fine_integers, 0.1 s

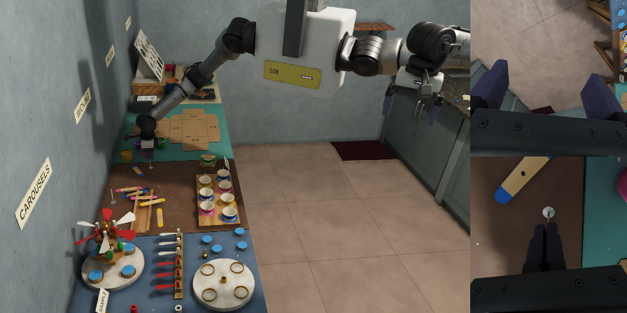R 156 -628 66, 0 0 -100, -82 -57 0, 2. L 368 402 627, 0 0 -100, 0 -100 0, 94. Base. Camera 1298 408 1000, -76 -39 -53, -47 88 3
15565,-62824,6641,-27849,14512,41,206,36849,40184,62668,31413,9,-12,9400,0,0,0

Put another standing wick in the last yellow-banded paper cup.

15563,-62806,6627,-27850,14503,13,26,36850,40186,62671,31409,8,-14,9400,-15,-4,3
